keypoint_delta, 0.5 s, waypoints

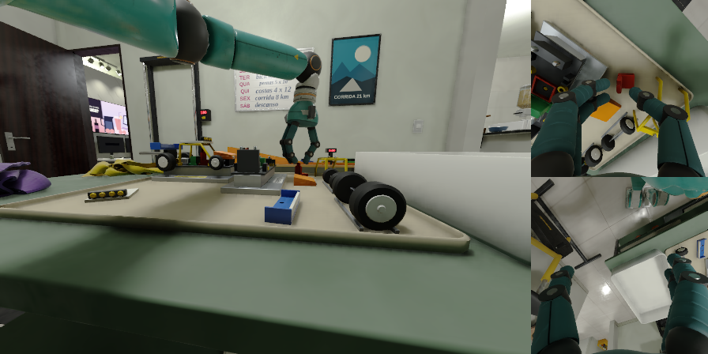R 304 -242 -58, 0 100 0, -83 0 56, 126, tips 0 -75 146, 12 74 147, -12 74 147. L 95 23 496, -6 100 -2, 91 6 40, 26, tips 0 22 145, 12 -21 147, -12 -21 147. Base. Head 34 9. Camera 936, 0 15 99, 100 0 0

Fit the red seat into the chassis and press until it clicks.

R500500500 L501488498519499466492500550t500507500i500493500m500493500 E499500
